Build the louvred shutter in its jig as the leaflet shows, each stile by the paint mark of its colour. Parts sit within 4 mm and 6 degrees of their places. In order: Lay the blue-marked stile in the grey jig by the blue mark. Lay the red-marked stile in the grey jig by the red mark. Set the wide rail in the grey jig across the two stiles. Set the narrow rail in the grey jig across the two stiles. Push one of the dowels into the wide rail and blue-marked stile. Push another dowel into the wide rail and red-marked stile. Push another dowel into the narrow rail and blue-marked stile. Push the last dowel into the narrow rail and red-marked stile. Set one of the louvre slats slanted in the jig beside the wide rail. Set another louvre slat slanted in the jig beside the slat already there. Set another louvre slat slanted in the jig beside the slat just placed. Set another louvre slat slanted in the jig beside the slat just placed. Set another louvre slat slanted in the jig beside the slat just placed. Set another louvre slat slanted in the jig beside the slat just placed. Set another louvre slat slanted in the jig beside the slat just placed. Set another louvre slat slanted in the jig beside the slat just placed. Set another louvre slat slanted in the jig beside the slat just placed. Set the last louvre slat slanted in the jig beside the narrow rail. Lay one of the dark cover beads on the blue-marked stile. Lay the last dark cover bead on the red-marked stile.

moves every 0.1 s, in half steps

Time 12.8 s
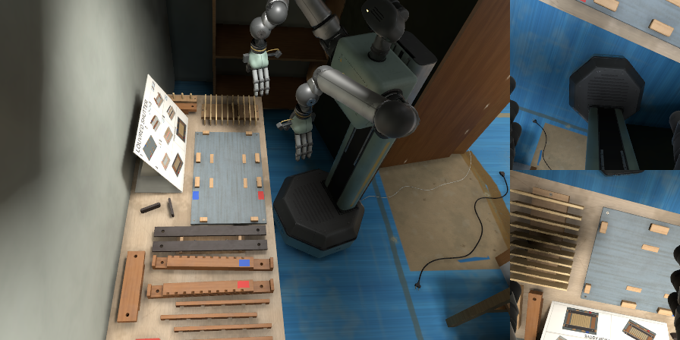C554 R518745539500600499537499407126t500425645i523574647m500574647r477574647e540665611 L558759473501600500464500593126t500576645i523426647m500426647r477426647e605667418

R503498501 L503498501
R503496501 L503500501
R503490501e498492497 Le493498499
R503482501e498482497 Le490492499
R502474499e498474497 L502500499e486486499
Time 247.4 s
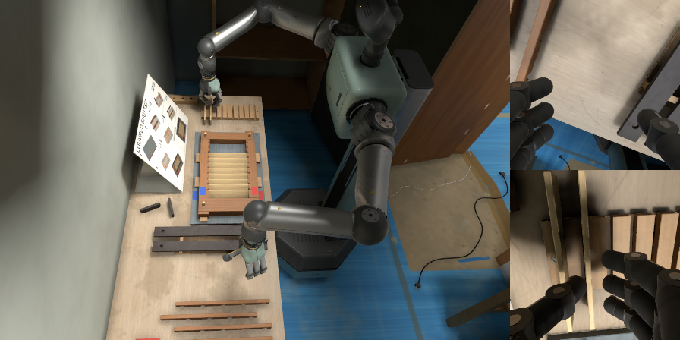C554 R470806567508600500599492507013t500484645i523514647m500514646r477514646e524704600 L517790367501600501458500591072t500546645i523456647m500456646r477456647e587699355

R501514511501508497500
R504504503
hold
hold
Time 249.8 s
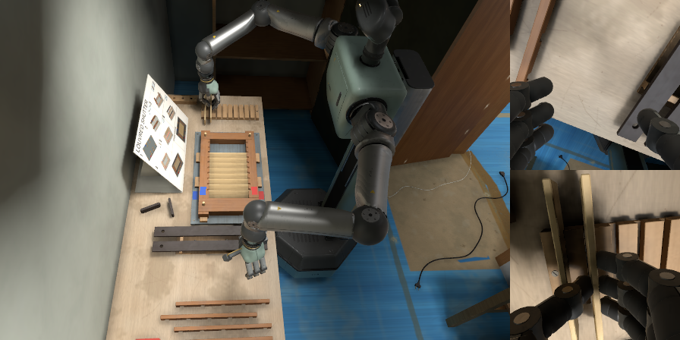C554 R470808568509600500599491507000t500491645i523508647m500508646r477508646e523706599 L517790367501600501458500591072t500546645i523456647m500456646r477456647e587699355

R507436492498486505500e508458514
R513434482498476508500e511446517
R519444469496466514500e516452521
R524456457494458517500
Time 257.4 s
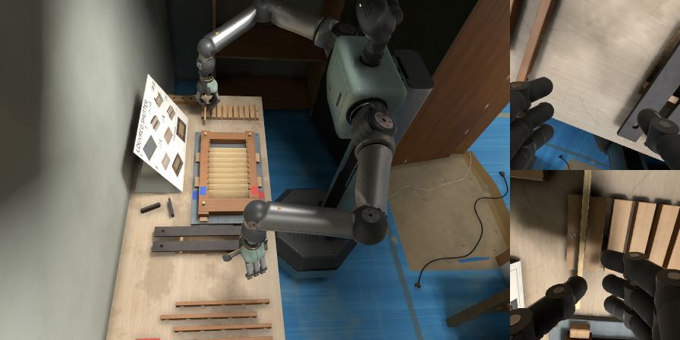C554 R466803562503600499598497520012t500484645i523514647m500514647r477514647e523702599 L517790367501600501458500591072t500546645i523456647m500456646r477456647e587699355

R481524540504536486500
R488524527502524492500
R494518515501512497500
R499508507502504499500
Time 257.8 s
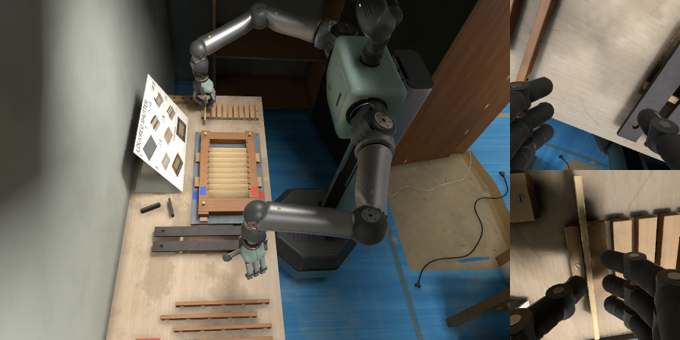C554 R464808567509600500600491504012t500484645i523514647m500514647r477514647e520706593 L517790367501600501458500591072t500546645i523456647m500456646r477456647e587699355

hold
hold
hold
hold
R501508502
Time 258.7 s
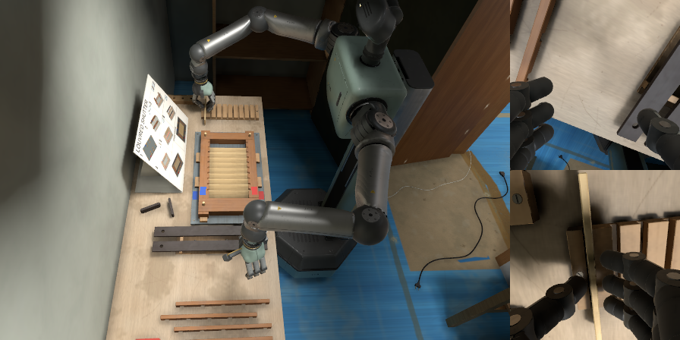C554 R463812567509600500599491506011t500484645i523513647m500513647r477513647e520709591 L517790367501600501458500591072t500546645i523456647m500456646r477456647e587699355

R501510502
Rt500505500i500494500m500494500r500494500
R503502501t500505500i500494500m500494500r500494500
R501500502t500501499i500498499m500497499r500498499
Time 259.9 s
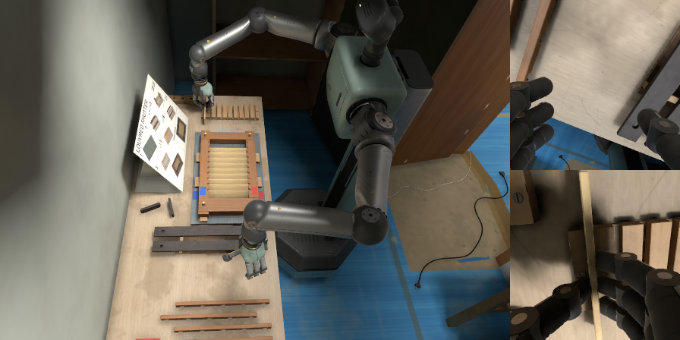C554 R463812567509600500599491506000t500490644i523507647m500507646r477507647e519709590 L517790367501600501458500591072t500546645i523456647m500456646r477456647e587699355

R504456503500498500500
R504442500498496501500
R511434491498486505500
R518432483498476508500e515446531
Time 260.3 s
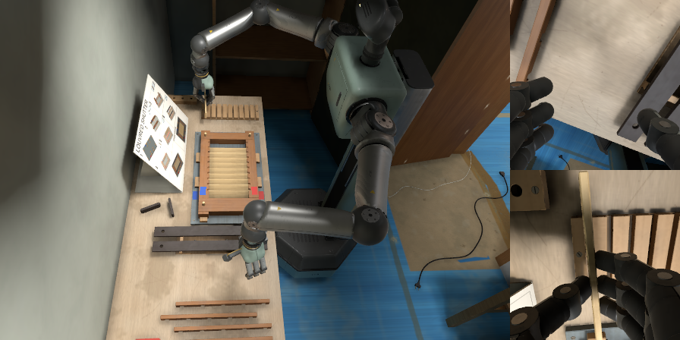C554 R464800566506600500599494514000t500490644i523507647m500507646r477507647e521703595 L517790367501600501458500591072t500546645i523456647m500456646r477456647e587699355

R531440474495466512500e521440534
R544452464493458513500
R556466460493452516500
R560476460491450517500
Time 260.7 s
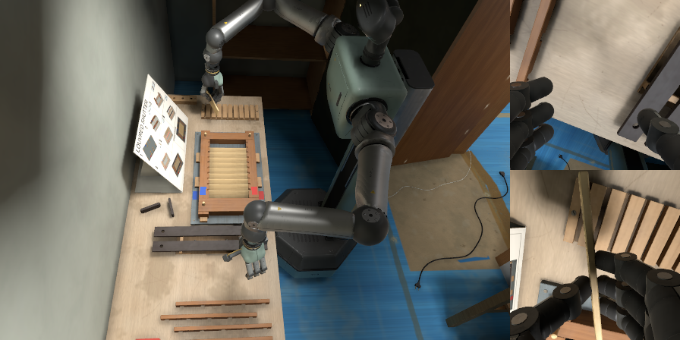C554 R473790558496600496589506544000t500490644i523507647m500507646r477507647e528693605 L517790366501600501458500591072t500546645i523456647m500456646r477456647e587699355

R566486463489452513500
R569490464488452511500
R569494464486450512500
R568500462485450510500
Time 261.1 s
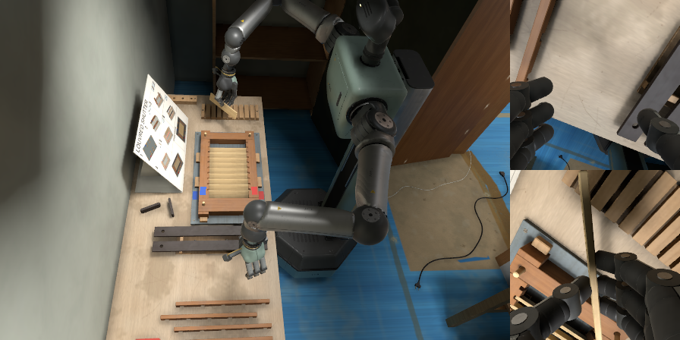C554 R488789549489598484566519573000t500490644i523507647m500507646r477507647e536692615 L517790367501600501458500591072t500546645i523456647m500456646r477456647e587699355

R563506456484450509500
R551510451483452507500
R533514445482452505500
R518520437484450504500
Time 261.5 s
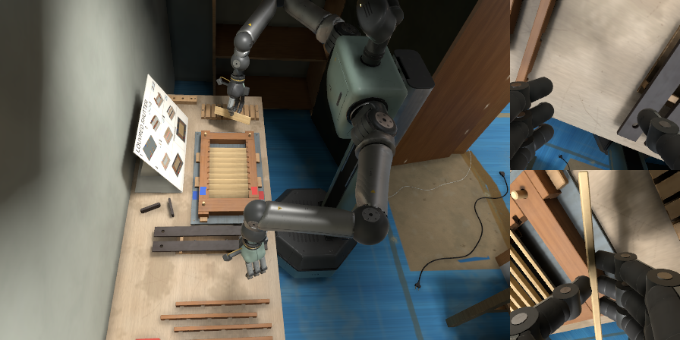C554 R497791537493595470535531589000t500490644i523507647m500507646r477507647e539696619 L517790367501600501458500591072t500546645i523456647m500456646r477456647e587699355

R500524434483450503500
R487528436482452501500
R481532444482458501500
R481534453485464502500
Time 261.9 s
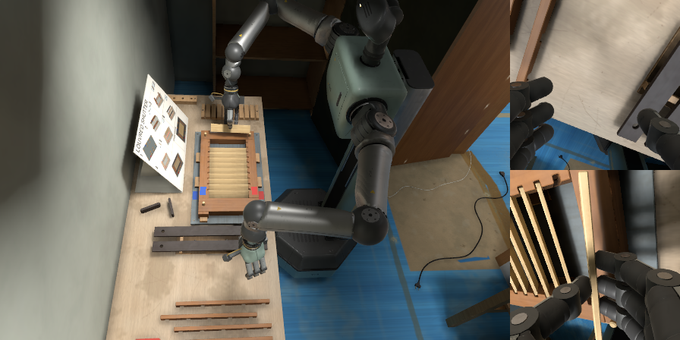C554 R494798524504590458503542591000t500490644i523507647m500507646r477507647e532701612 L517790366501600501458500591072t500546645i523456647m500456646r477456647e587699355

R486530467491474500500
R493522479496486500500t500526485i500484492
R499512489
R502502499498500501500
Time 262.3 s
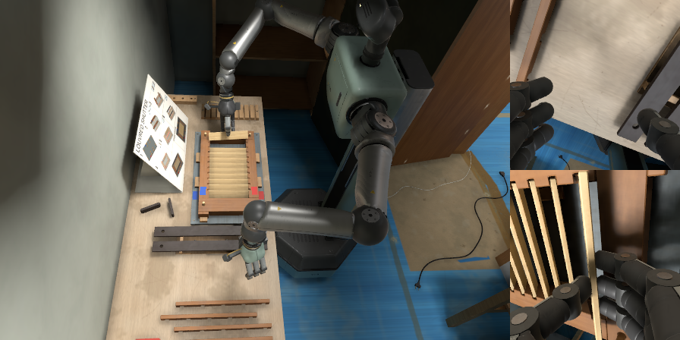C554 R492802519508589455495545589000t500490644i523507647m500507646r477507647e527704606 L517790366501600501458500591072t500546645i523456647m500456646r477456647e587699355

hold
R502498503
hold
R502502499498498501500
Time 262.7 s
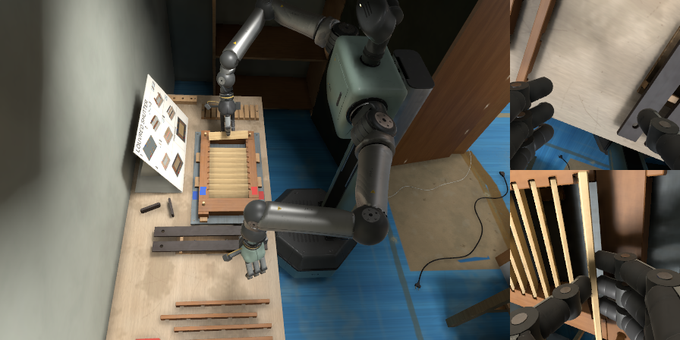C554 R492802519508589455495545589000t500490644i523507647m500507646r477507647e528704606 L517790367501600501458500591072t500546645i523456647m500456646r477456647e587699355

R503506496495498503500
R503508496
R503506496
R500504496
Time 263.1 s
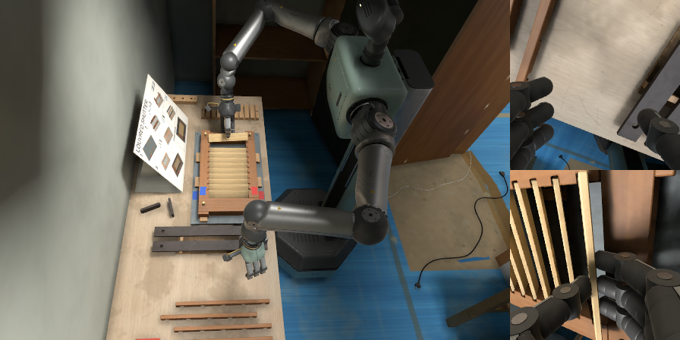C554 R492804518507588453493547588000t500490644i523507647m500507646r477507647e528706606 L517790367501600501458500591072t500546645i523456647m500456646r477456647e587699355

R497504495
R496504497
R499504498
R502504499
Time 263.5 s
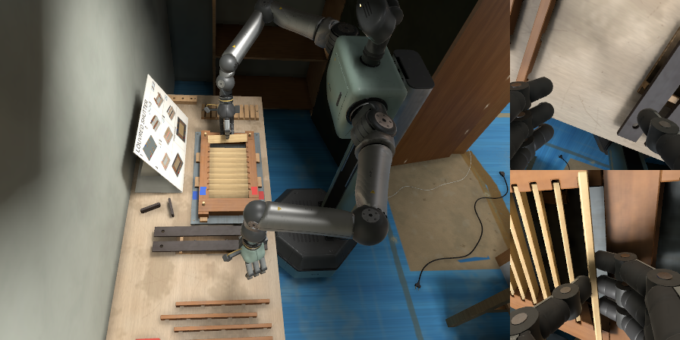C554 R492805517507588453493547588000t500490644i523507647m500507646r477507647e527706605 L517790366501600501458500591072t500546645i523456647m500456646r477456647e587699355

R502504499
R503504498499502503500
R504504495500502504500
R505504497500502504500
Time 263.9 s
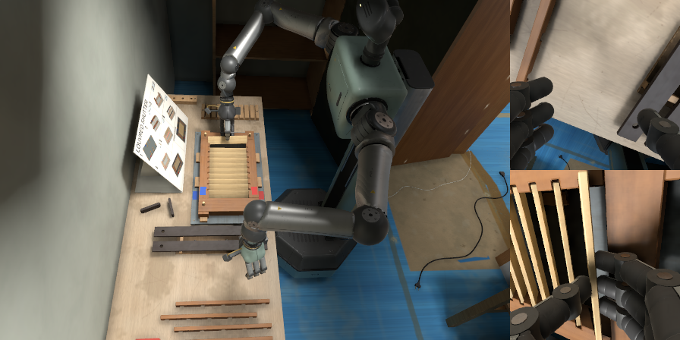C554 R492806516505588453493547588000t500490644i523507647m500507646r477507647e527707605 L517790367501600501458500591072t500546645i523456647m500456646r477456647e587699355

R504502500499502503500
R504502500499502503500
R504500500499502503500
hold
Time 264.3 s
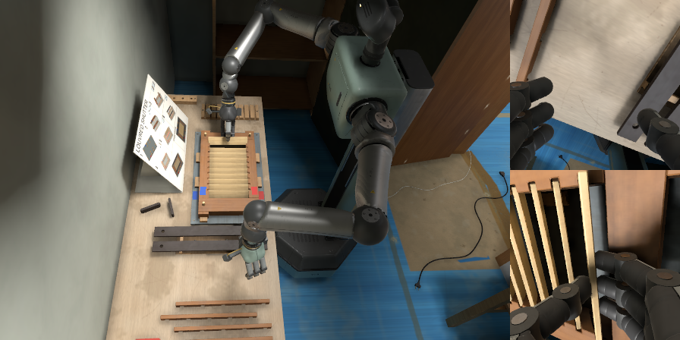C554 R493807515503588453494547588000t500490644i523507647m500507646r477507647e527708605 L517790367501600501458500591072t500546645i523456647m500456646r477456647e587699355

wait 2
Rt500514494i500491496m500492497r500492497
Rt500499500i500499500m500499500r500499500
Ri500501500m500501500r500501500
hold
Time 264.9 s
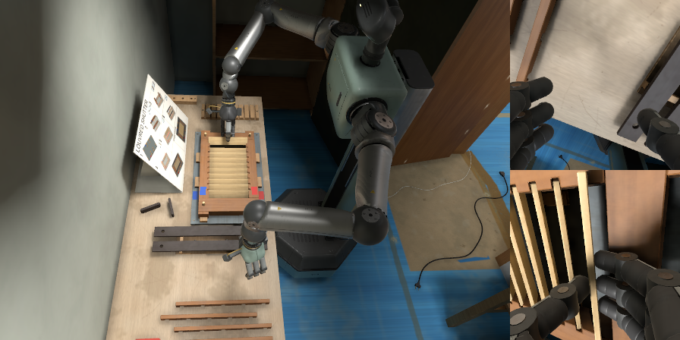C554 R492807515503588453494547588004t500487645i523508647m500508647r477509647e528708606 L517790367501600501458500591072t500546645i523456647m500456646r477456647e587699355

Rt500500499i500501499m500501499r500501499
Ri500501499m500501499r500501499
Rt500497500i500503500m500503500r500504500
Rt500497499i500503500m500503500r500503500
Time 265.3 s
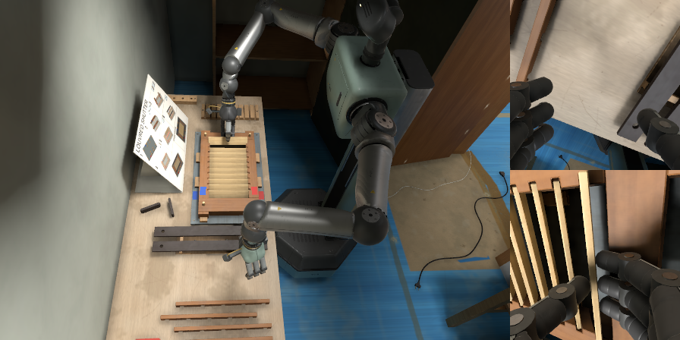C554 R492807515503588453494547588007t500486644i523510647m500510646r477511647e528708606 L517790367501600501458500591072t500546645i523456647m500456646r477456647e587699355

hold
Rt500499500i500503500m500502500r500502500
Rt500501500
Rt500501501
R501494506
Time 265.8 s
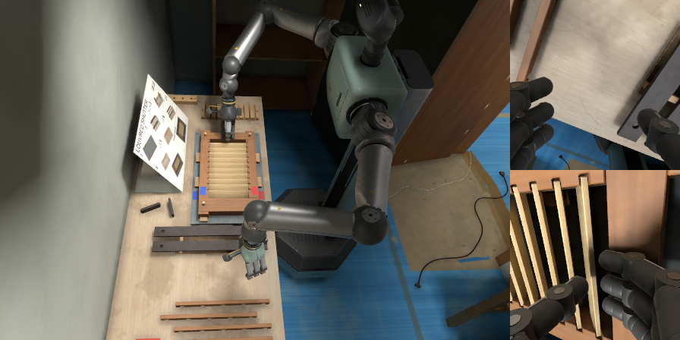C554 R493807515503588453494547588010t500485644i523513647m500513646r477513647e528708606 L517790366501600501458500591072t500546645i523456647m500456646r477456647e587699355

R501486513
R502472520503500501500
R501460527508500502500
R499454528517500502500e496456493
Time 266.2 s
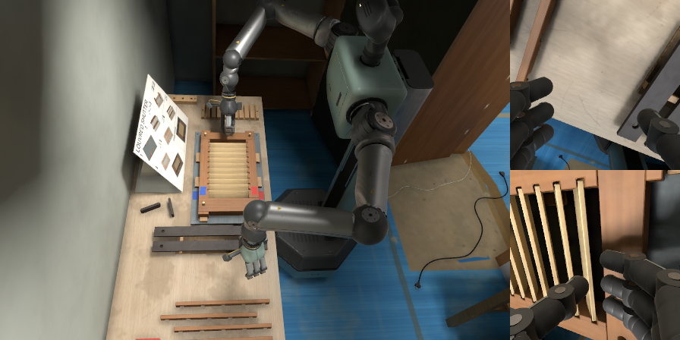C554 R492800520502590457494543590010t500485645i523514647m500513646r477513647e529704608 L517790367501600501458500591072t500546645i523456647m500456646r477456647e587699355

R500456525529500502500t500499500e482444471
R501460522539500501500
R499464519547500502500
R499472514545500503500
